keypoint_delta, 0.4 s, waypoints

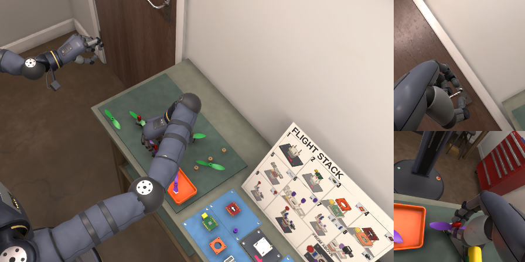R -64 1174 686, 0 100 0, -99 0 -17, 5, tips 14 36 124, 23 57 125, 7 56 126, -10 43 56, -22 42 51. L -262 1038 967, 68 58 44, -49 81 -32, 10, tips 18 -29 106, 18 -65 108, 6 -44 74, -10 -40 66, -22 -39 60. Camera 1246, 5 84 54, 100 -6 0

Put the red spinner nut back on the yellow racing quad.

R500509500495499500505499501t501509497i499496499m499495498r500500500l501498502 L501499499496505499500498502t500501500i500500500m500500500r500500500l501500499
